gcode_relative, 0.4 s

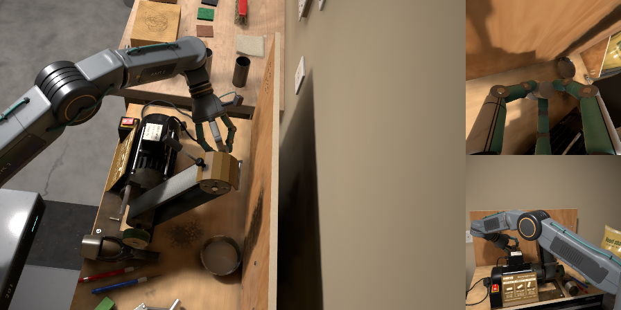R 638 318 148, 44 -62 -65, -74 -66 13, 27, tips 0 -21 146, 21 13 146, -17 9 146. Camera 604 -270 1015, 6 55 -83, 99 8 12

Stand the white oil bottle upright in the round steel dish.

G91 G1 X-8.3 Y-0.3 Z21.7 A2.7 B2.4 C5.7 S12.6
